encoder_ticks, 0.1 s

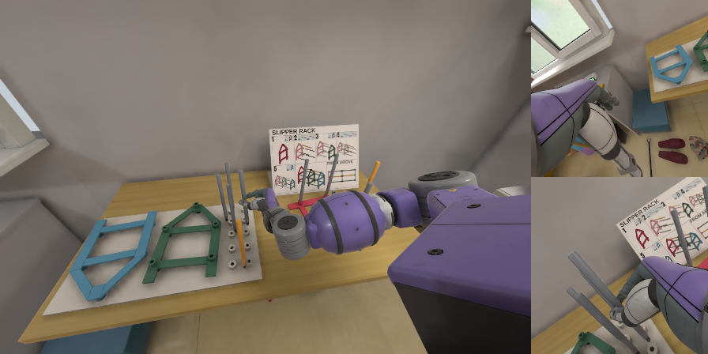R joints 63 64 -80 127 -19 -72 172, 510 -225 188, 79 44 -43, 48 -87 0, 1, tips 15 36 124, 16 59 125, 7 45 63, -10 43 56. L joints -2 60 72 125 83 -105 7, 295 456 367, 0 0 -100, -100 0 0, 96, tips 15 12 123, 21 -106 124, 4 -106 125, -13 -107 122. Torso joints 471. Base. Head -34 38. Camera 139 -48 592, 65 -44 -62, -56 -83 0
2769,2781,1143,3492,1831,1224,4007,1,15,36,124,16,59,125,7,45,63,-10,43,56,2031,2734,2862,3473,2991,853,2129,96,15,12,123,21,-106,124,4,-106,125,-13,-107,122,471,0,0,2048,1661,2480

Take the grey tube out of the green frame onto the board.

2690,2752,1210,3455,1790,1248,4004,0,16,45,121,18,48,122,7,45,63,-10,42,56,2033,2737,2866,3473,2995,851,2131,96,15,12,123,21,-106,124,4,-106,125,-13,-107,122,469,0,0,2048,1662,2480
